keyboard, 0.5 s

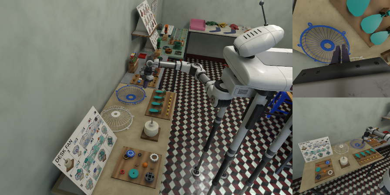R 35 913 1344, -14 99 -10, 69 2 -72, 6. Base. Camera 1044, 3 61 79, 100 -5 0

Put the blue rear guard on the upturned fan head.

> a23 f71 w63 k2 e10 z2
